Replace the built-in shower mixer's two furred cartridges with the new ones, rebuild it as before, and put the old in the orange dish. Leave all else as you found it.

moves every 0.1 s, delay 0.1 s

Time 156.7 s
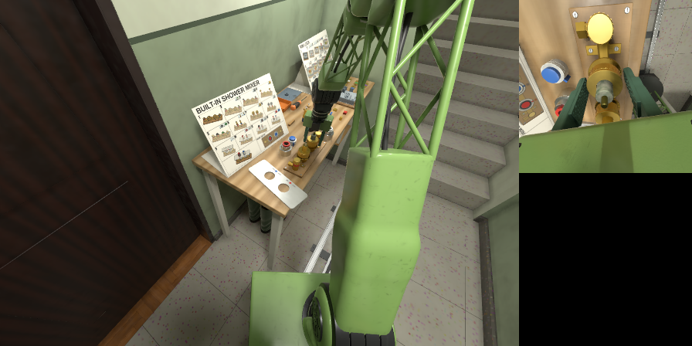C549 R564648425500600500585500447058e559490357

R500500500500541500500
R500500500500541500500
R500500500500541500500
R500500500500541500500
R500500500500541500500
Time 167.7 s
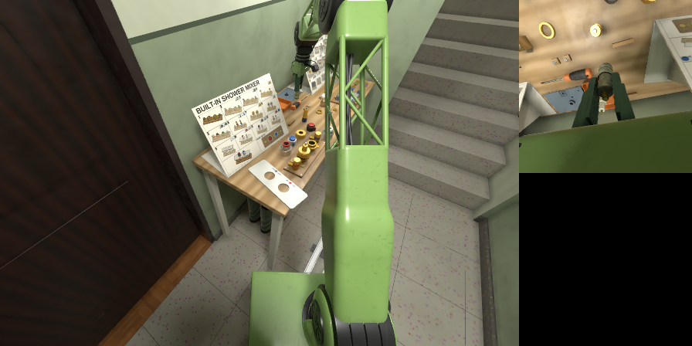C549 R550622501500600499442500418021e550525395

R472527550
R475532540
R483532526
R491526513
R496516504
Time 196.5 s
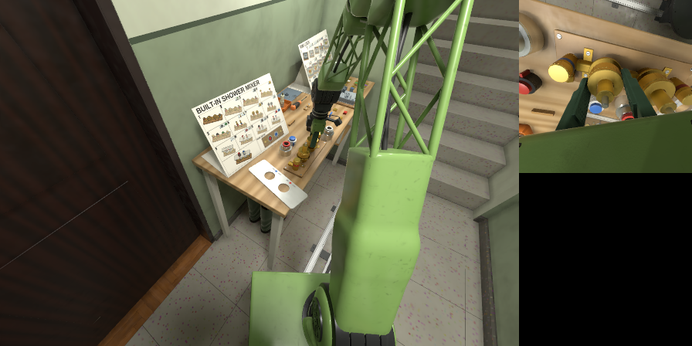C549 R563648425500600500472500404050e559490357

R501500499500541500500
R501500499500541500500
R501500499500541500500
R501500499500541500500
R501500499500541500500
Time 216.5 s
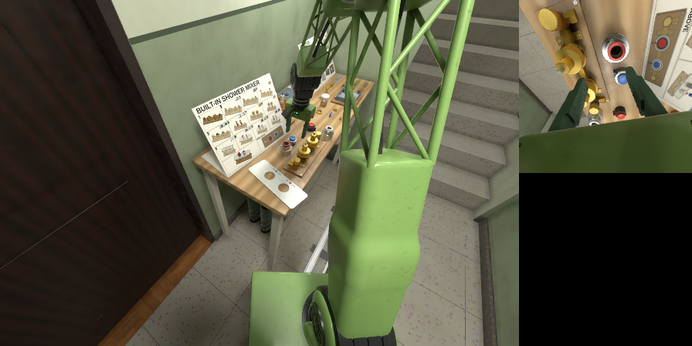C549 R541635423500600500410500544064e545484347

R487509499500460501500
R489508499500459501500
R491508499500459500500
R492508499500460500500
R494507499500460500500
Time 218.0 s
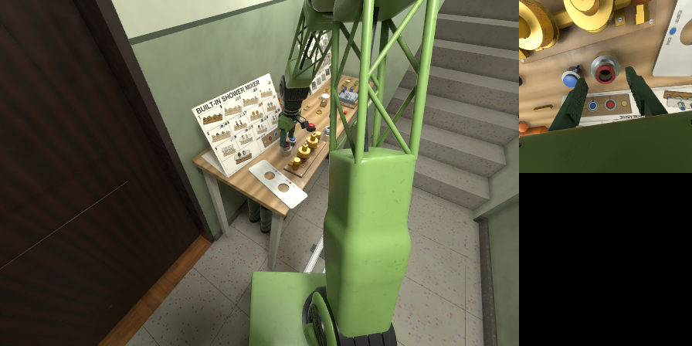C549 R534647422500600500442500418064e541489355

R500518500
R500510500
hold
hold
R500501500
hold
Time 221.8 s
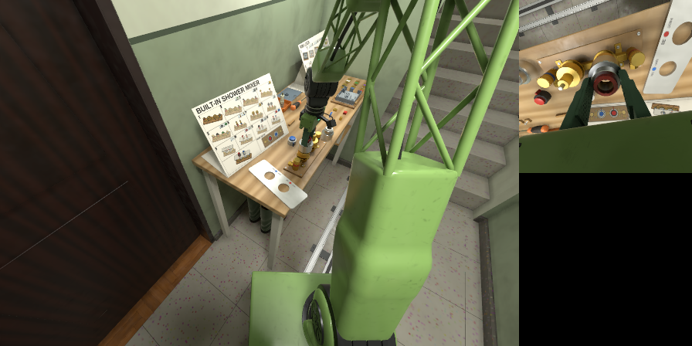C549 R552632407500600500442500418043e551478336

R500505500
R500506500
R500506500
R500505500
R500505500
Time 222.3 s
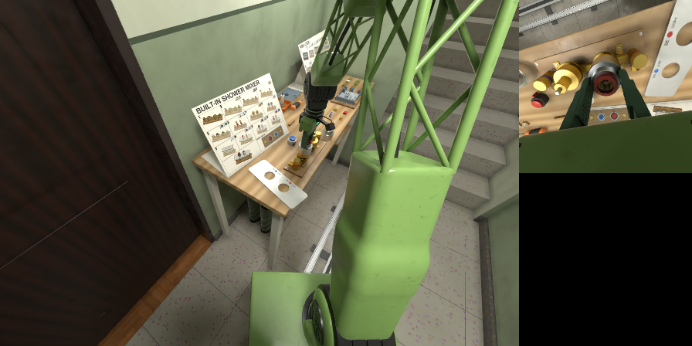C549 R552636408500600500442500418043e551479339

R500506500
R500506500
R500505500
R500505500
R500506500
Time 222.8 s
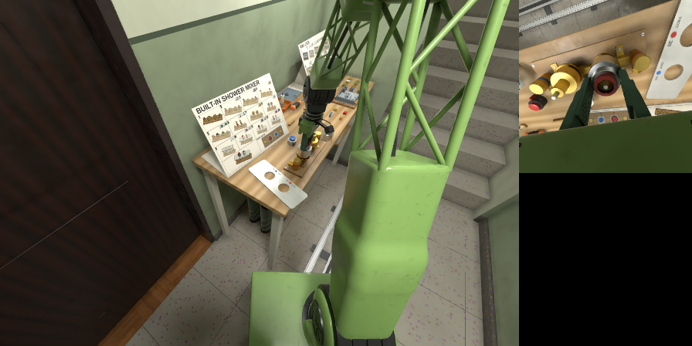C549 R552639408500600500442500418043e551481342

R500506500
R500505500
R500504500
hold
hold
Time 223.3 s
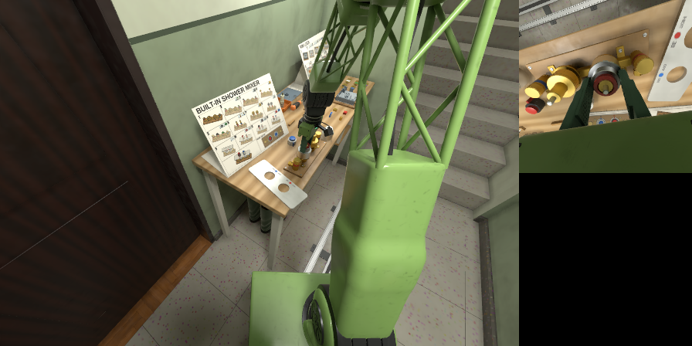C549 R552642407500600500442500418043e551482344

hold
R500500500500500500517
hold
hold
hold
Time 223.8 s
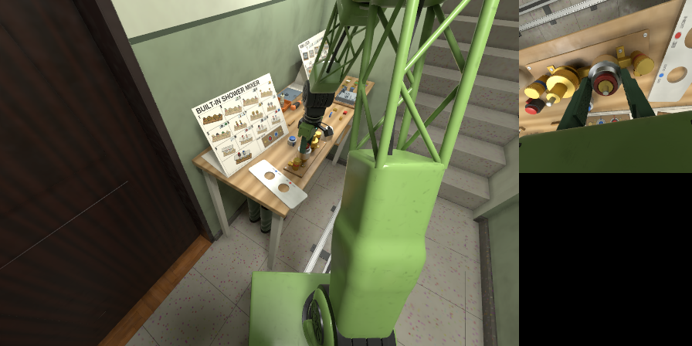C549 R552642407500600500442500418059e551482344

hold
hold
R500496500
R500488500
R500480500
R500473500
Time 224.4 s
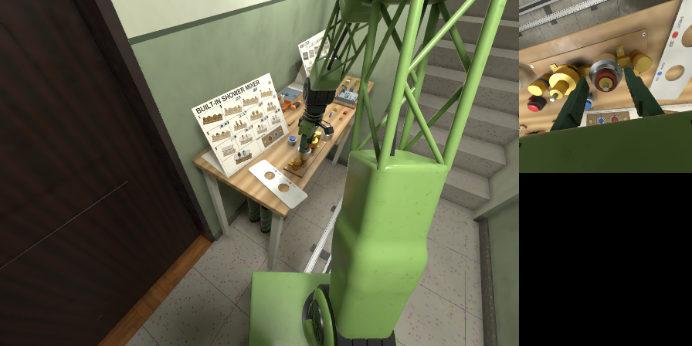C549 R552637408500600500442500418060e551480340

R507472507
R518475521
R529485534
R535495541
R538504543
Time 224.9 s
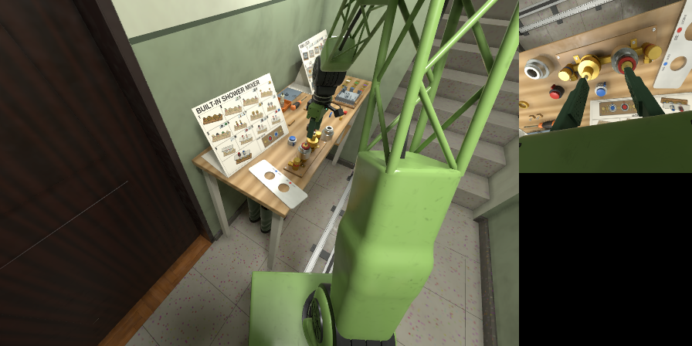C548 R563626420500600500442500418060e557480340

R538509545
R538513544
R537516543
R534519540
R530521536
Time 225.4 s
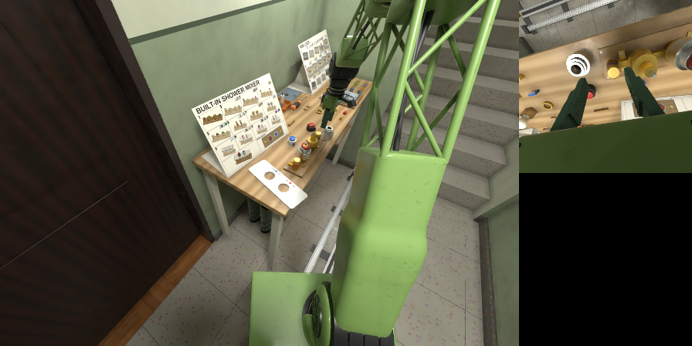C549 R582633442500600499442499418060e568492359

R523522527
R515521517
R508515509
hold
R500502501
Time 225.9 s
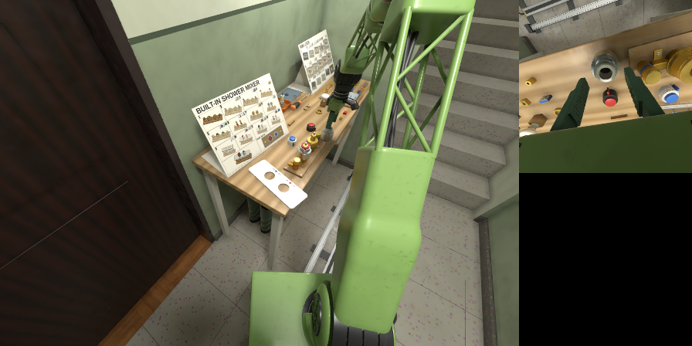C549 R590642451500600499442499418060e573500368

hold
hold
R500511499
R499521499
R499524500
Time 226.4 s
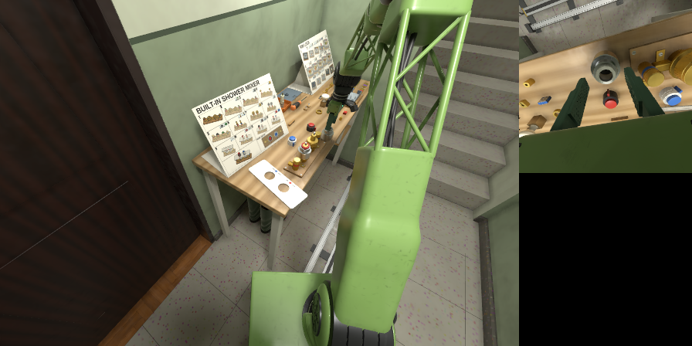C549 R590647451500600500442500418060e573502370

R500518501
R500511500
hold
hold
hold
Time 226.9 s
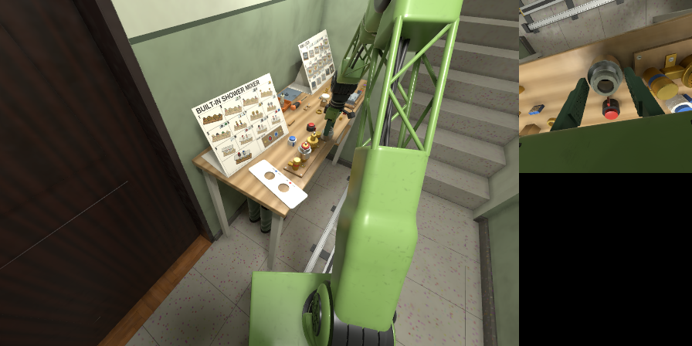C548 R590652451500600500442500418060e574504373

R500500500500500500460
R500500500500500500460
R500500500500500500460
R500500500500500500460
R500500500500500500490
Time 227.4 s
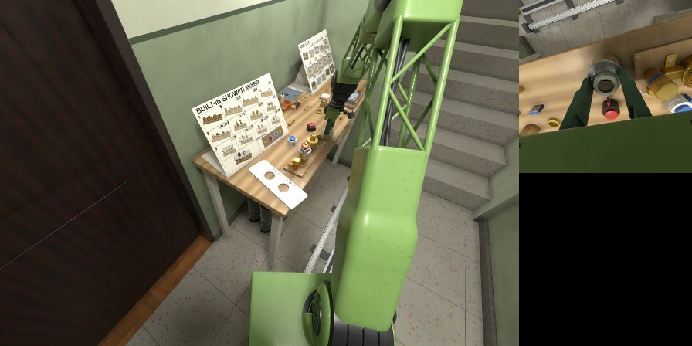C549 R590652451500600500442500418043e574504373

R500500500500500500490
R500499500500500500490
R500495500
R500488500
R498477498
R496466496
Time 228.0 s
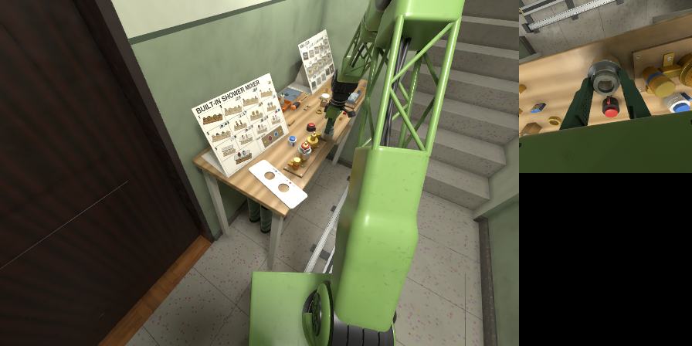C549 R589648451500600500442500418043e573502370

R489458489
R483454482
R475456475
R471461470
R466469466
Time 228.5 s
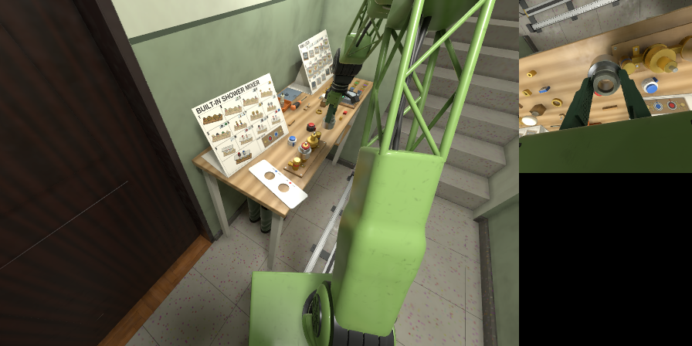C548 R581626442500600500442500418043e565487352

R465478463
R467496466
R472513472
R483524484
R494526494
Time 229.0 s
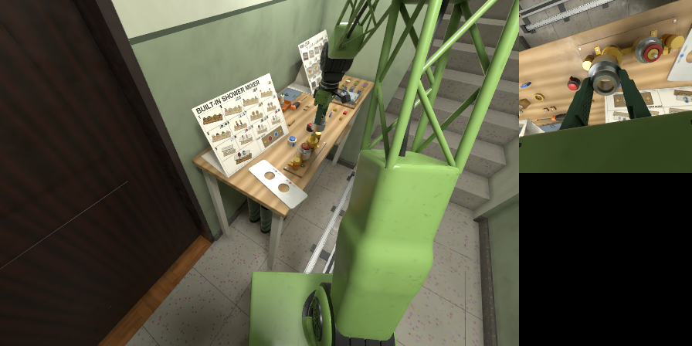C549 R564623425500600500442500418043e557481342

R500522500
R500515500
R500507500
R500503500
hold
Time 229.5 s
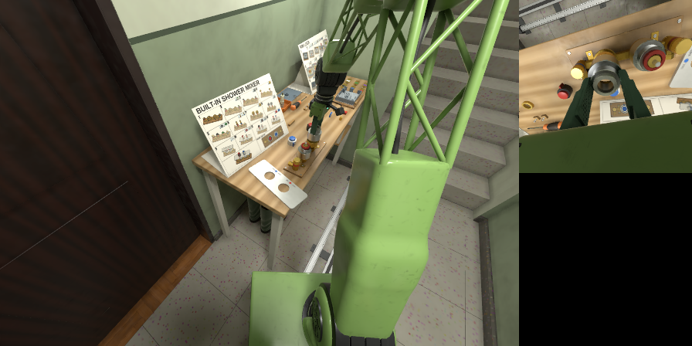C549 R564632425500600500442500418043e558483346

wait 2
R500501500
R500502500
R500504500
R500505500
R500506500
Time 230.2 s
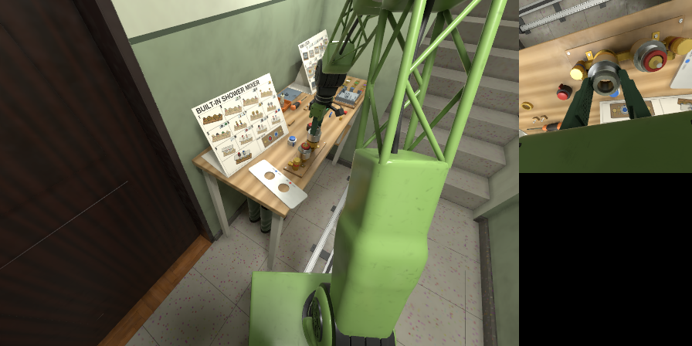C549 R564633425500600500442500418043e558484348

R500505500
R500505500
R500505500
R500506500
R500505500
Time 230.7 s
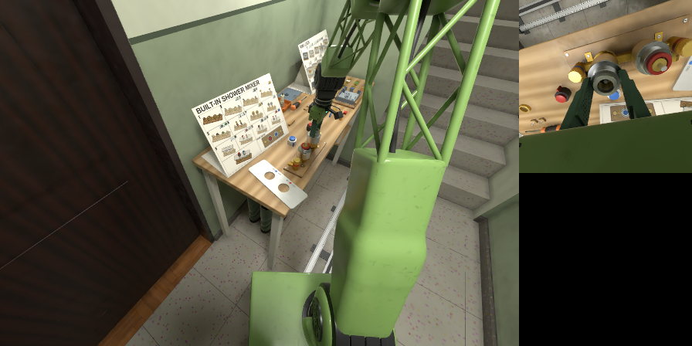C549 R564636425500600500442500418043e558485350

R500505500
R500506500
R500506500
R500506500
R500505500
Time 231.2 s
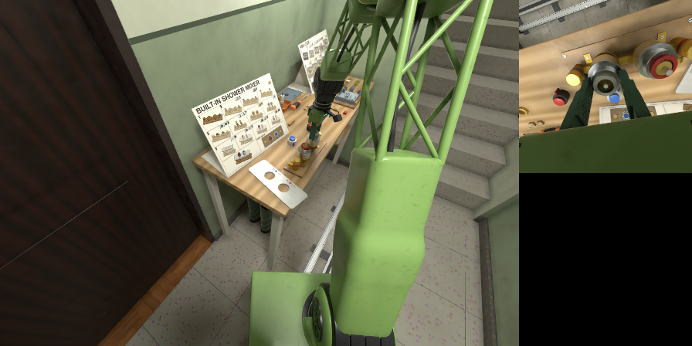C549 R564639425500600500442500418043e558487352

R500505500
R500505500
R500505500
hold
hold
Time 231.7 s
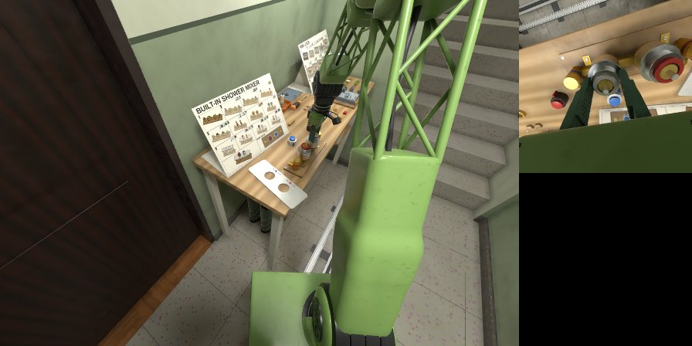C549 R564642425500600500442500418043e558488353

hold
R500500500500500500517
hold
hold
hold
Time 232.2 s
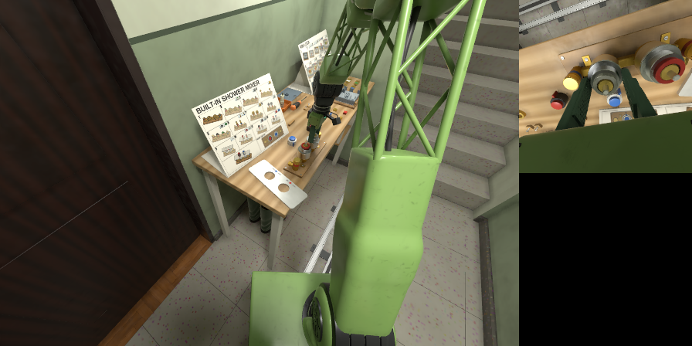C549 R564642425500600500442500418056e558488353

R500496500
R500489500
R500480500
R500472500
R492471491
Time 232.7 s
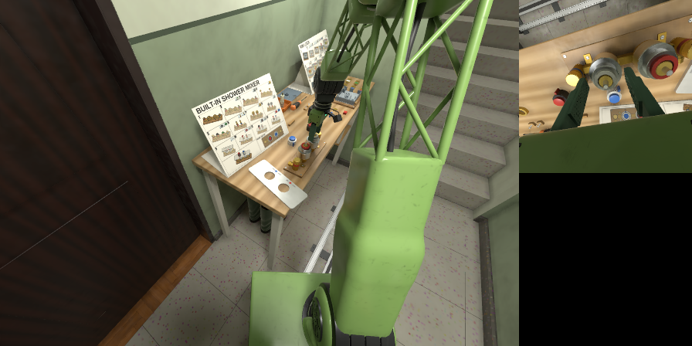C549 R564636425500600500442500418060e558484348

R478474475500502500500
R466484462500504500500
R460495454500506500500
R457506452500507500500
R456512451500507501500
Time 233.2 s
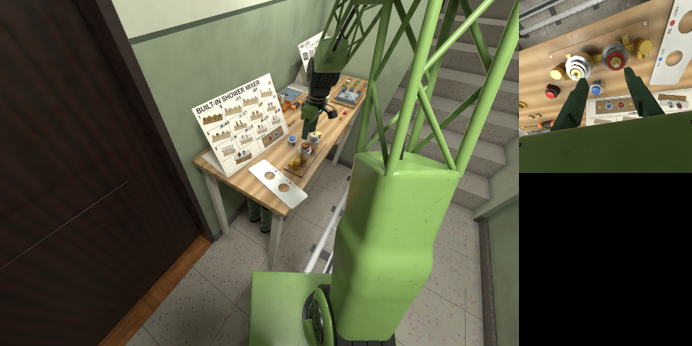C549 R549627408500600500437501422060e549476331

R457517452499507501500
R458522453499507501500
R461526456499507500500
R465531461500507500500
R473532470500507501500
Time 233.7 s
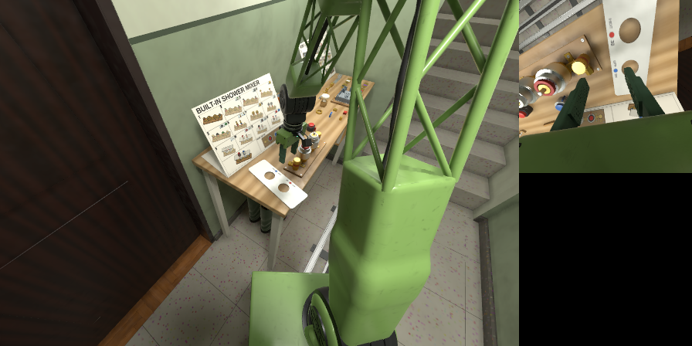C548 R527638384501600500427501431060e536475328

R484529481499505501500
R493521491499503501500
R497510498
hold
R500500500500500500500
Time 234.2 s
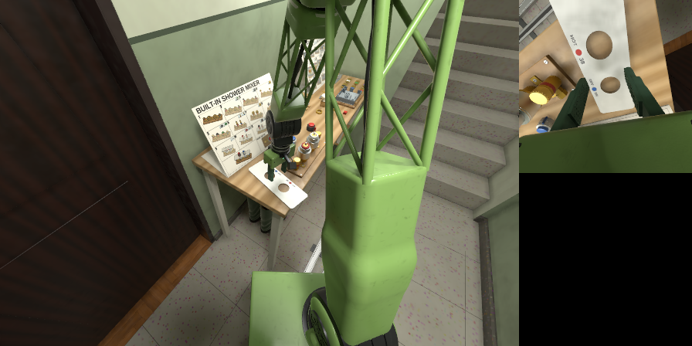C549 R520649377500600500423500436060e532478335

hold
hold
R500504500500500500540
R500509500500500500540
R500513500500500500540
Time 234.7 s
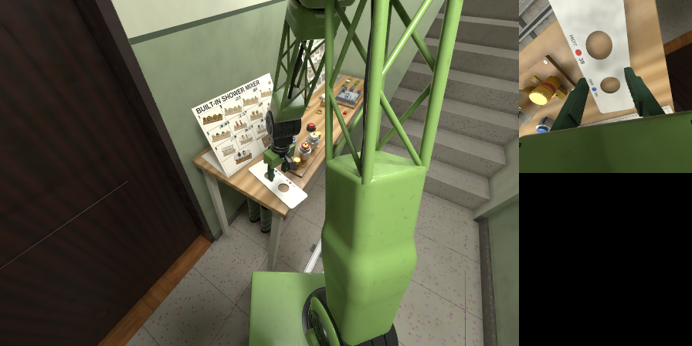C548 R520650377500600500423500436070e531479337

R500514500
R500514501
R500513501
R500509500
R500507499
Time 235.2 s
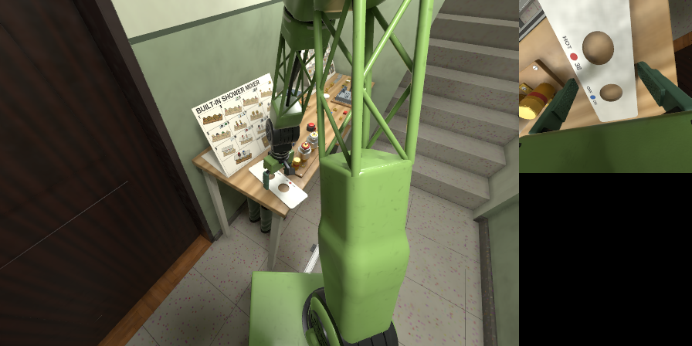C549 R520657377500600500423500436104e529484344

hold
hold
hold
hold
R500500500500499500460
R500500500500499500460
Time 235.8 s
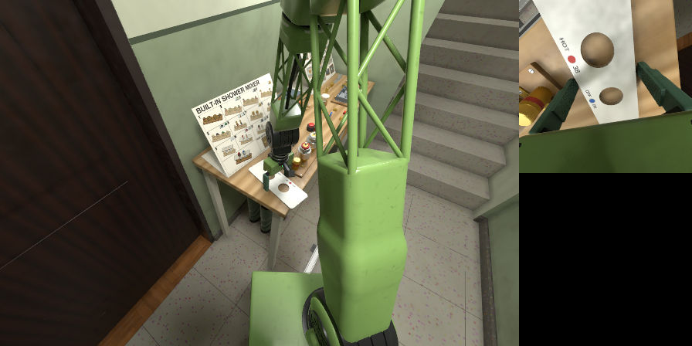C549 R520658377500600500423500436104e529484345

R500500500500500500460
R500500500500500500460
R500500500500500500490
R500500500500500500490
R500499500500500500490
R500495500
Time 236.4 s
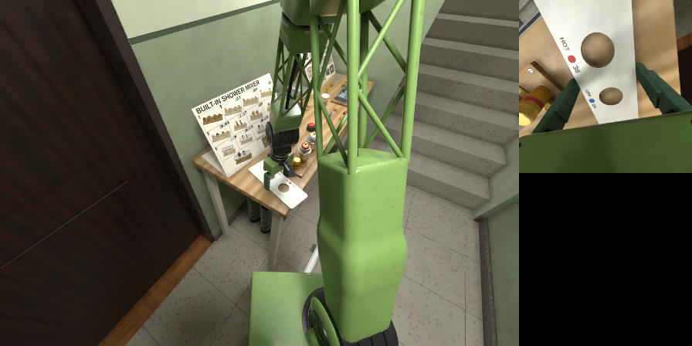C549 R520658377500600500423500436095e529484345

R501488501500502500500
R502475502500508500500
R505462505500515500500
R512452513500524500500
R520451522500531500500
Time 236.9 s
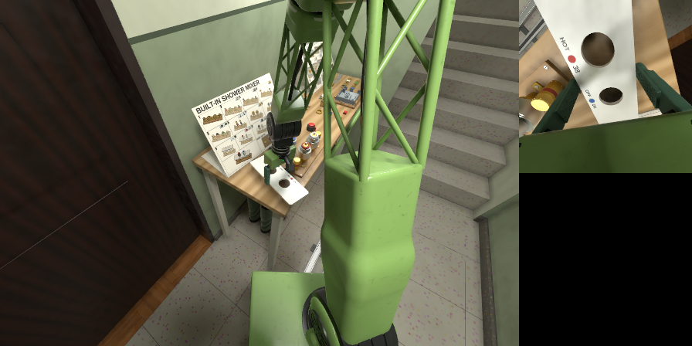C549 R522646379500600500414500449095e535476330

R528456531500534500500
R534463536500535500500
R538473541500535500500
R540480544500535499500
R542489546500534499500
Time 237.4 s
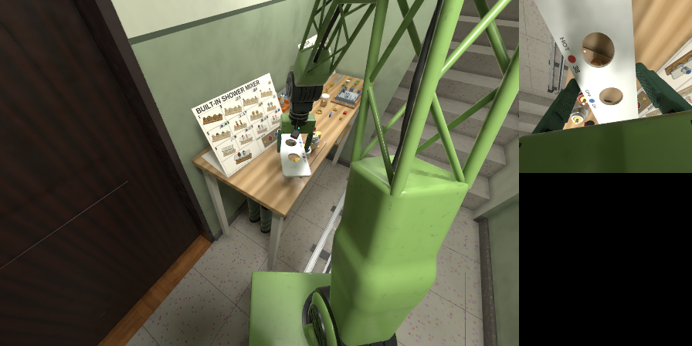C548 R539626397499600500401499511095e547473325

R542498544501533499500
R536510538501528500500
R527519530501520500500
R514524517500510499500
R504523506500503499500
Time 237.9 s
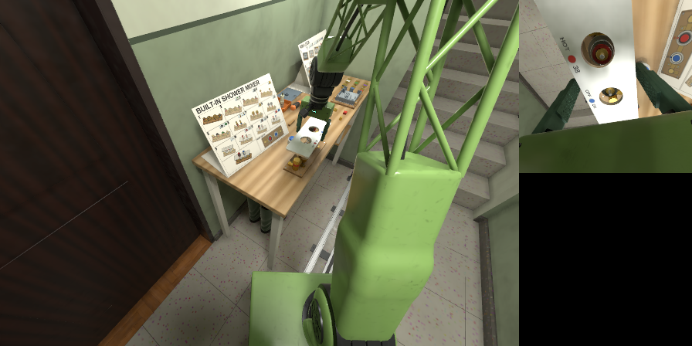C549 R557629416499600500418500557095e555480340

R499514500
hold
hold
hold
R500500500
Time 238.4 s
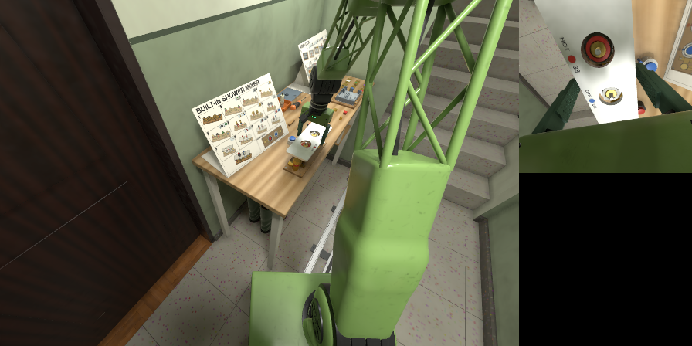C549 R558634416500600500419500558095e555481343

R500501500
R500502500
R500504500
R500505500
R500505500
R500505500
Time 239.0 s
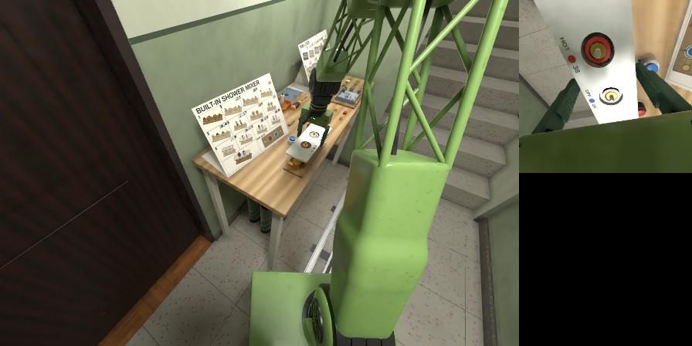C549 R558636416500600500418500558095e555482345

R500505500
R500505500
R500505500
R500505500
hold
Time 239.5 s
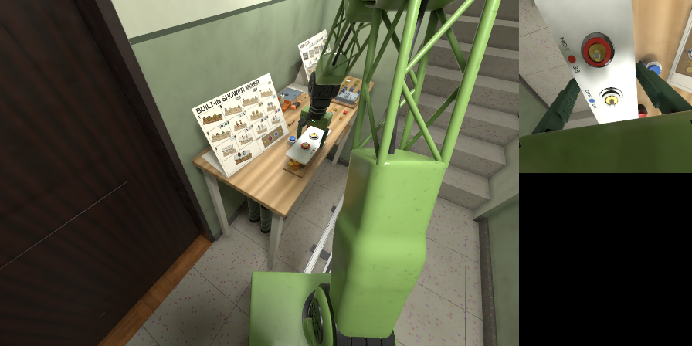C549 R558639416500600500418500558095e555484347

hold
hold
R500501500500500500510
hold
hold
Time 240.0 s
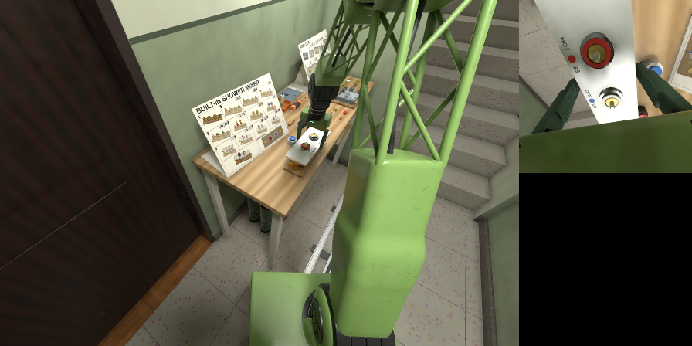C549 R558640416500600500418500558104e555484347

hold
R500496500
R500489500
R502483507500493500500
R505481519500479500500
